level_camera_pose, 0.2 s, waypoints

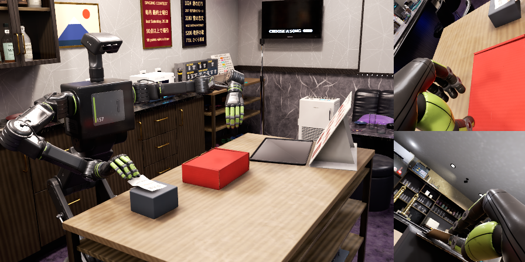R -224 490 1323, 73 37 -57, 30 -93 -23, 0, tips 15 39 124, 21 50 126, 4 54 124, -12 48 121, -27 49 109. L 128 397 1646, -1 98 -17, 14 17 97, 36, tips 15 -21 124, 21 -72 125, 4 -72 125, -13 -73 122, -27 -75 109. Base. Camera 592, -1 25 97, 100 3 0
R444623581573537443530407477000t500500500i500500500m500500500r500500500l500500500 L532599661499598483514517597036t500500500i500500500m500500500r500500500l500500500 B500500500

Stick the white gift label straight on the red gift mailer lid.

R444616581573537443529407477000t499504498i500496499m500501500 L532599662499598483514517597036i500501500
